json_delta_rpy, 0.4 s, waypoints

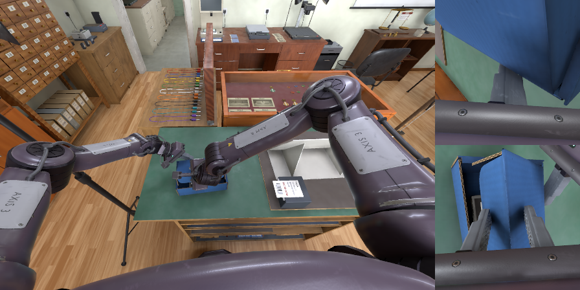R 472 56 137, 49 32 -81, 86 1 52, 40. L 601 69 71, 5 -72 -69, -1 69 -72, 0. Base. Camera 132 -8 740, 62 -8 -78, -12 -99 0

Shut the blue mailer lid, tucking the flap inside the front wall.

{"right": {"position": {"x": -2.2, "y": -1.7, "z": -18.0}, "rotation": {"roll": -0.1, "pitch": -0.5, "yaw": -0.1}, "grip": 0.56}, "left": {"position": {"x": -1.2, "y": -1.0, "z": -0.1}, "rotation": {"roll": -0.5, "pitch": 0.1, "yaw": 0.1}}, "base": {"forward": 0.0, "left": -0.5, "turn_left": 0.0}}
